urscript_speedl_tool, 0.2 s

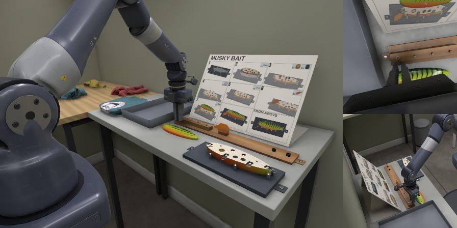R 14 298 797, 0 100 1, 77 0 -63, 10. Base. Camera 332, -2 33 94, 100 6 0

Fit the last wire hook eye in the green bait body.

speedl(in_tool([-0.001, -0.003, -0.001, 0.00, 0.00, 0.00]), a=5)
rq_move(239)
set_base([0.000, 0.000, 0.00])
